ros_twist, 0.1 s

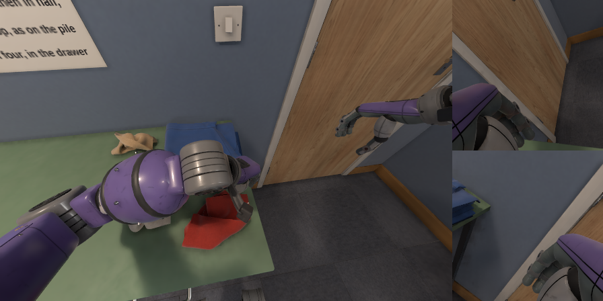R 407 -374 968, -1 7 -100, 99 10 0, 51, tips 15 14 124, 21 80 126, 4 80 126, -13 80 121. L 368 -91 860, 0 0 -100, -62 78 0, 36, tips 15 -21 124, 21 -72 125, 4 -72 126, -13 -73 122. Base. Head -9 49. Camera 182 -12 1245, 65 -10 -75, -15 -99 0

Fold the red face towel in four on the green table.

right_twist: {linear: {x: 0.000, y: -0.003, z: 0.005}, angular: {x: 0.00, y: 0.00, z: 0.00}}
right_gripper: {position: 0.051}
right_thumb: {thumb_x: 0.000, thumb_y: 0.000, thumb_z: 0.000}
right_index: {index_x: 0.000, index_y: 0.000, index_z: 0.000}
right_middle: {middle_x: 0.000, middle_y: 0.000, middle_z: 0.000}
right_ring: {ring_x: 0.000, ring_y: 0.000, ring_z: 0.000}
left_twist: {linear: {x: -0.001, y: -0.002, z: -0.005}, angular: {x: 0.00, y: 0.00, z: 0.00}}
left_gripper: {position: 0.036}
left_thumb: {thumb_x: 0.000, thumb_y: 0.000, thumb_z: 0.000}
left_index: {index_x: 0.000, index_y: 0.000, index_z: 0.000}
left_middle: {middle_x: 0.000, middle_y: 0.000, middle_z: 0.000}
left_ring: {ring_x: 0.000, ring_y: 0.000, ring_z: 0.000}
cmd_vel: {linear: {x: 0.000, y: 0.000}, angular: {z: 0.00}}
head: {pan: 0.00, tilt: 0.00}
